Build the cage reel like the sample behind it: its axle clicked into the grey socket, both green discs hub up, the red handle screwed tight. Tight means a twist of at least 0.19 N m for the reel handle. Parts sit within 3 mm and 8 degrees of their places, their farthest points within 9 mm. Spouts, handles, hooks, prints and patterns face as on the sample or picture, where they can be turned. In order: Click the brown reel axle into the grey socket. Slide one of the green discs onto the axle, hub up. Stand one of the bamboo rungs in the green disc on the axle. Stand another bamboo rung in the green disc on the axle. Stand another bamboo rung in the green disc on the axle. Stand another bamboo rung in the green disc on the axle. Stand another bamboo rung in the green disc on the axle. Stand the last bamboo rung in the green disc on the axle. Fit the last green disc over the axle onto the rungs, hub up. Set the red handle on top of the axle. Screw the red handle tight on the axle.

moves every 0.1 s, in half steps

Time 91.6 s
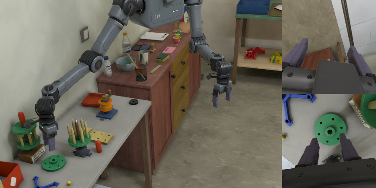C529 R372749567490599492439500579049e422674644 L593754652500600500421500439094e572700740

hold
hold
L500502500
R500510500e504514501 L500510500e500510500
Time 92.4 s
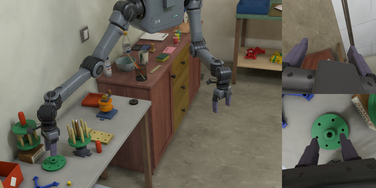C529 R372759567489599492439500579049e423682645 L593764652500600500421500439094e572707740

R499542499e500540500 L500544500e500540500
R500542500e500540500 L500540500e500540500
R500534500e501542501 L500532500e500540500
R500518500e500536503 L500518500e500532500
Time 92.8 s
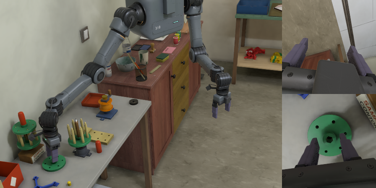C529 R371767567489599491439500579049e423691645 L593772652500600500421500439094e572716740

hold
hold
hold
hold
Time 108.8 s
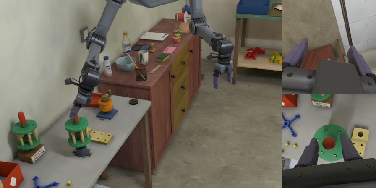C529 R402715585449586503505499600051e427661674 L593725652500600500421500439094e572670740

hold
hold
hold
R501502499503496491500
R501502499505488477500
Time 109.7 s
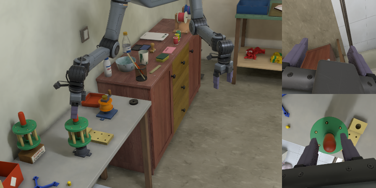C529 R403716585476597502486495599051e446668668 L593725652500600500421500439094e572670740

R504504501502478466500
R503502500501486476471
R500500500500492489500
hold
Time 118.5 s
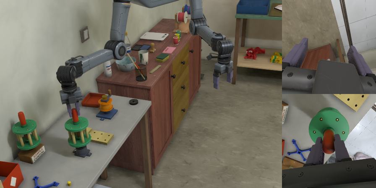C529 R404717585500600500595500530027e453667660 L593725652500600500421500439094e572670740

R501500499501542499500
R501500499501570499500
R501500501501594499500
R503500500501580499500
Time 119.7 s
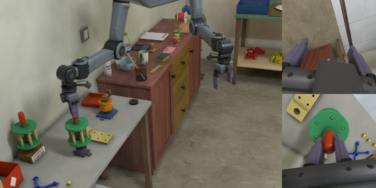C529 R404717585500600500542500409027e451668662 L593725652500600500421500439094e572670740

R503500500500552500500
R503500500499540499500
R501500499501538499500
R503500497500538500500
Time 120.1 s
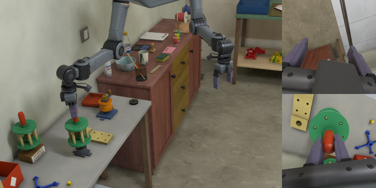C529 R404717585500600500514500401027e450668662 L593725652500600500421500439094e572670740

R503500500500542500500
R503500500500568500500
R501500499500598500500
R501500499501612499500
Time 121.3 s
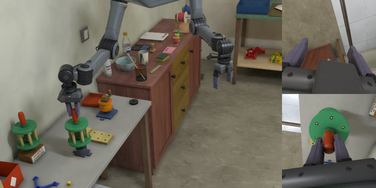C529 R404717585500600500400500510027e445664655 L593725652500600500421500439094e572670740

R501500499501536499500
R501500499500538500500e503498497
R501500499501538499500
R501500499501536499500e500500497
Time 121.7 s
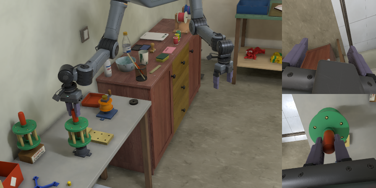C529 R404717585500600500408500538027e444663654 L593725652500600500421500439094e572670740

R501500499500536500500
R501500499500536500500e503502500
R501500499500542500500
R501500499500570500500e500500497
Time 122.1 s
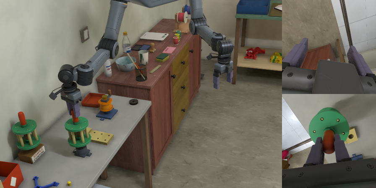C529 R404717585500600500426500567027e444663654 L593725652500600500421500439094e572670740

R501500499501592499511
R501500499500564500500e498498493
R501500499500522500500
hold
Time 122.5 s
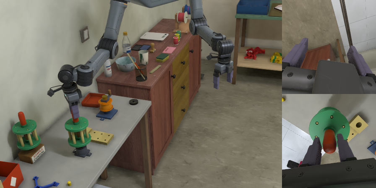C529 R404717585500600500456500590038e444662654 L593724652500600500421500439094e572670740

R499500499500490500500
R499500499500448500500
R500500500499406499500
R500500503499388499500
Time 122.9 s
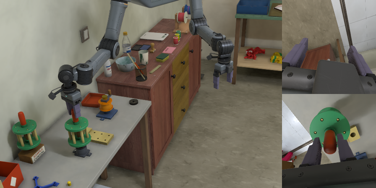C529 R404717585501600500419501559038e445664655 L593725652500600500421500439094e572670740

R500500503500384500500
R500500500499384501500
R500500500497390500500
R500502500499418499500
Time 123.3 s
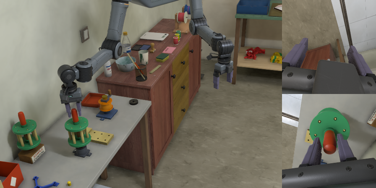C529 R404717585500600500402500478038e448666660 L593725652500600500421500439094e572670740

R500500500500446500500
R500498497500460500500
R500500500500462500500
R500502500500462500500
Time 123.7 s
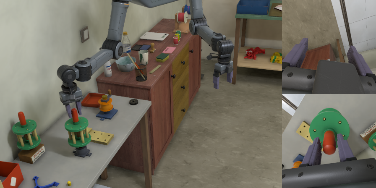C529 R404717585500600501413501451038e449667661 L593725652500600500421500439094e572670740

R500500500500462500500
R500500500499462499500
R500500500499462499500
R500500500500462500500
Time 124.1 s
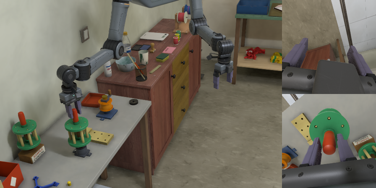C529 R404717585501600500431501428038e450667661 L593725652500600500421500439094e572670740

R500500500500464500500
R500500500500462500500
R500500500500456500500
R500500500500430500500
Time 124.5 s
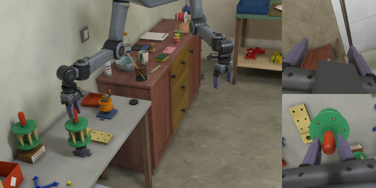C529 R404717585500600501463501407038e450667662 L593725652500600500421500439094e572670740

R500500500499400499500
R500500500499386499500
R500500500500390500500
R500500500500418500500
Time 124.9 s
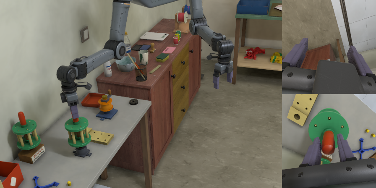C529 R404717585500600501542500409038e452668661 L593725652500600500421500439094e572670740

R500500500500446500500
R500500500500460500500
R500500500499462499500
R500500500499462499500
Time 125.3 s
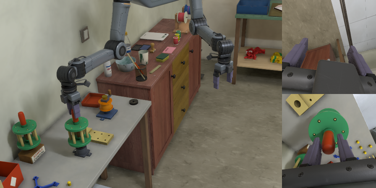C529 R404717585501600500570500428038e453668661 L593725652500600500421500439094e572670740

R500500500500458500500
R500500500500430500500
R500498500500400500500
R500498500500386500500e497492480
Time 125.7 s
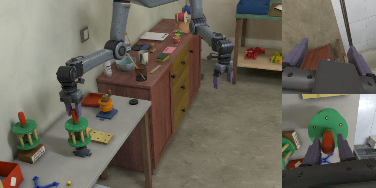C529 R404717585500600500596500471038e453667660 L593725652500600500421500439094e572670740

R497500500500390500500
R499500499499418499500
R500500500499448499500
R501500501500460500500
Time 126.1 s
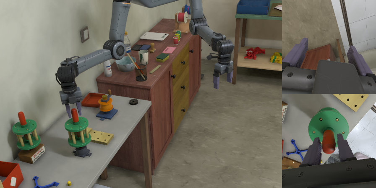C529 R404717585501600500594499534038e452666656 L593725652500600500421500439094e572670740

R500500500500462500500
R500500500500462500500
R500500500500456500500
R500502500500430500500
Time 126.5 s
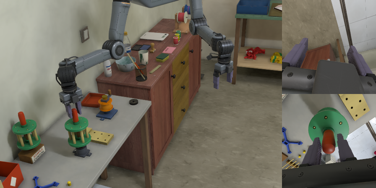C529 R404717585500600500578500562038e451665655 L593725652500600500421500439094e572670740

R500500500500406500500
R500498500500420500500
R500500500500446500500
R500502500500460500500
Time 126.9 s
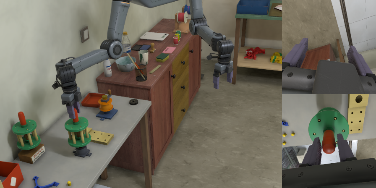C529 R404718585500600500528500596038e449663652 L593725652500600500421500439094e572670740

R499500499500462500500e500498497
R500498500500462500500
R501500501500456500500e504500501
R500500500500430500500e502500504
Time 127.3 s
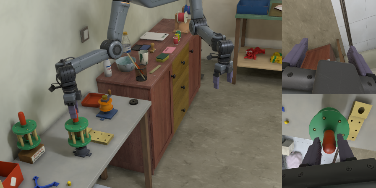C529 R404717585500600500493500600038e449663652 L593724652500600500421500439094e572670740

R500502500500408500485e499500501
R500500500499436499500
R500500500500478500500
hold
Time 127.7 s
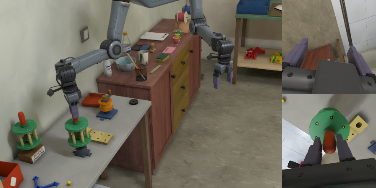C529 R404717585500600500457500590029e449663651 L593725652500600500421500439094e572670740

R500500500
hold
hold
R500500500499500499495
hold
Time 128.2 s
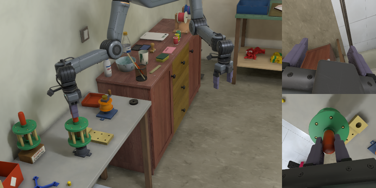C529 R404717585500600500457500590027e449663651 L593725652500600500421500439094e572670740

R501500499
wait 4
R501500499
hold
hold
R501500499500550500500
R501500499500598500500
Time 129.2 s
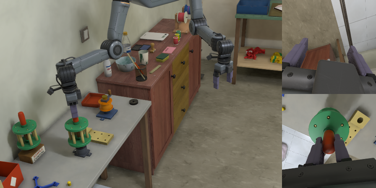C529 R404717585500600500472500596027e449663652 L593725652500600500421500439094e572670740

R501500499500612500500
R501500499500614500500
R501500499500616500500
R501500499500616500500
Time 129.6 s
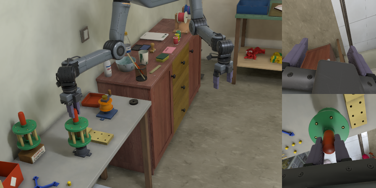C529 R404717585500600500565500576027e452666657 L593725652500600500421500439094e572670740

R501500499500614500500
R501500499500614500500
R501500499501616499500
R501500499501616499500
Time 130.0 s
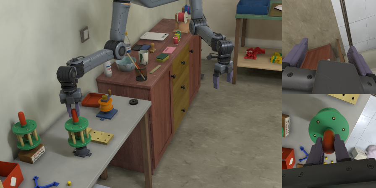C529 R404718585500600500600500509027e452667660 L593725652500600500421500439094e572670740

R503500500500614500500
R503500500500614500500
R504500498501614499500
R504500498501614499500
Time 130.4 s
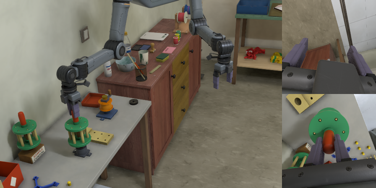C529 R404718585500600500570500429027e452668662 L593725652500600500421500439094e572670740

R504500498501616499500
R504500498501616499500
R504500498501614499500
R504500498501614499500
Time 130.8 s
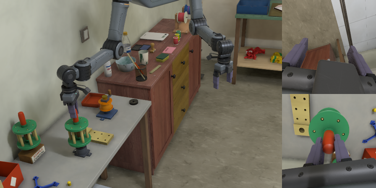C529 R404718585500600500490500401027e450667661 L593725652500600500421500439094e572670740

R504500498501614499500
R504500498501614499500
R504500498501616499500
R503500497501616499500
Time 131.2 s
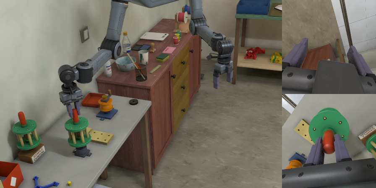C529 R404718585500600500416500445027e447666658 L593725652500600500421500439094e572670740

R504500496501614499500
R503500497501614499500
R503500497500614497500e495490485
R503500497501614499500e501498496
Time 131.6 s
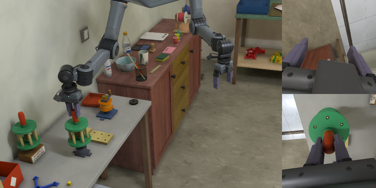C529 R404718585500600500405500530027e445663654 L593725652500600500421500439094e572670740

R503500497501616499500e501498496
R503500497499608499511
R503500497499566499500e500498494
hold
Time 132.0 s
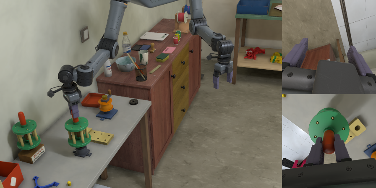C529 R404718585500600500450500586034e444663654 L593725652500600500421500439094e572670740

hold
R501500499500492500500
R500500500500450500500
R500500500500406500500
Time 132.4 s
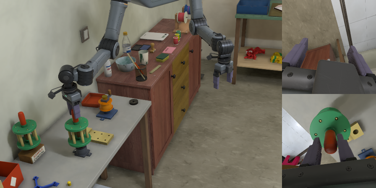C529 R404718585500600500429500570038e445663654 L593725652500600500421500439094e572670740

R499500501500388500500
R499500501499384499500
R500500500499384499500
R500500500500384500500
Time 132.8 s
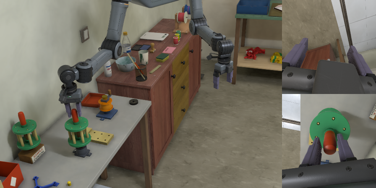C529 R404718585501600500401501488038e448666659 L593725652500600500421500439094e572670740

R500500500500384500500
R500500500497384500500
R500500500499384499500
R500500500500386500500
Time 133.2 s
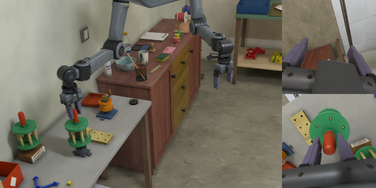C529 R404718585500600501447501415038e450667661 L593725652500600500421500439094e572670740

R499498499499386499500
R500500500499384499500
R501500501500384500500
R500500500500384500500
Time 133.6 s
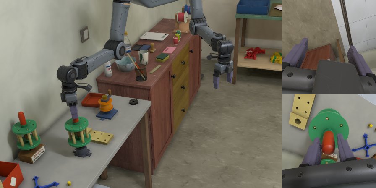C529 R404718585500600501533500406038e452668662 L593725652500600500421500439094e572670740

R500500500499384499500
R500500500499384499500
R500500500500384500500
R499500499500384500500
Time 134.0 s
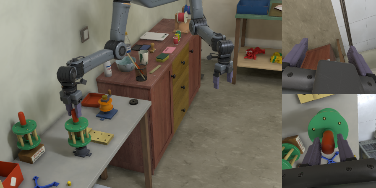C529 R404718585500600500594500467038e453667660 L593725652500600500421500439094e572670740

R499500499500386500500e495490479
R500500500499384499500
R500500500499384499500
R500500500500384500500
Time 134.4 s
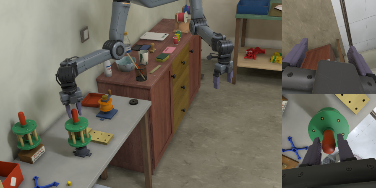C529 R404718585501600500585500553038e451665656 L593725652500600500421500439094e572670740

R500500500500384500500
R500500500500384500500
R500500500500384500500e491492486
R500500500500386500500e497496494
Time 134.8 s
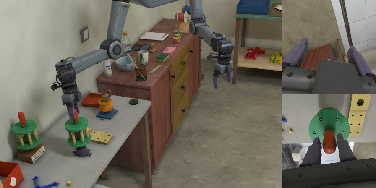C529 R404718585500600500512500599038e449663652 L593725652500600500421500439094e572670740

R500500500499386499500e500498497
R500500500499392499485e501498499
R500500500500432500500
hold
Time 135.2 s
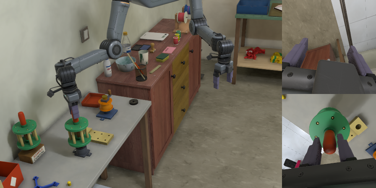C529 R404718585501600500452500588038e448663652 L593725652500600500421500439094e572670740

hold
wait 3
R501500499500500500495
hold
hold
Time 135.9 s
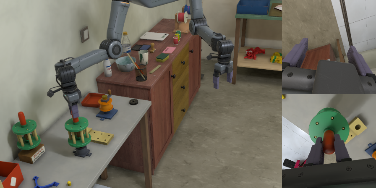C529 R404718585500600500451500587027e448663651 L593725652500600500421500439094e572670740

R501500499500548500500
R501500499500598500500
R501500499500616500500
R503500497500616500500
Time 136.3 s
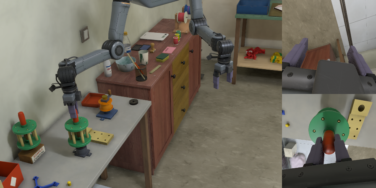C529 R404718585500600500518500598027e450665655 L593725652500600500421500439094e572670740

R503500497500616500500
R503500497500616500500
R503500497501618499500
R503500497501618499500
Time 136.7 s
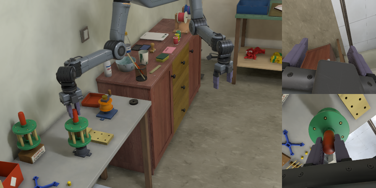C529 R404718585500600500588500548027e452667659 L593725652500600500421500439094e572670740

R504500498501616499500
R503500497501616499500
R503500497501616499500
R503500497501616499500
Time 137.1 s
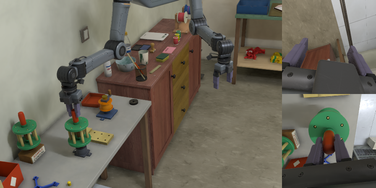C529 R404718585500600500593500463027e452668662 L593725652500600500421500439094e572670740

R503500497501616499500
R503500497501616499500
R503500497500618500500
R503500497500618500500
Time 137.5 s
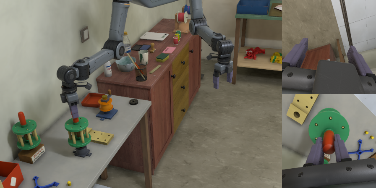C529 R404718585500600500540500409027e451668662 L593725652500600500421500439094e572670740

R503500497500616500500
R503500497500616500500
R503500497500618500500
R503500497500618500500
